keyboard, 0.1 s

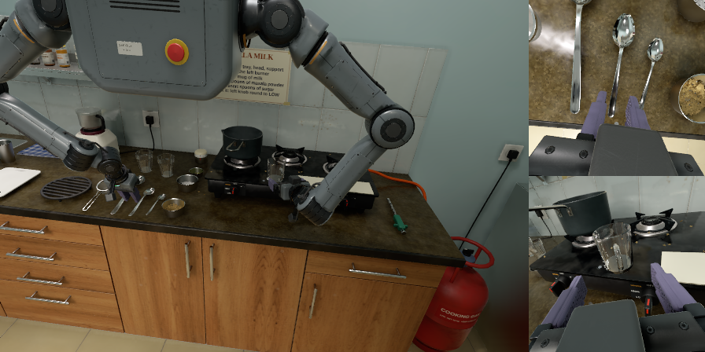R 107 539 972, -27 21 94, 96 0 28, 94. L -445 629 954, 7 91 42, 99 0 -16, 30. Base. Camera 693, 3 47 88, 100 -6 0

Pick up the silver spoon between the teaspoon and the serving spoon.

L> f10 w7
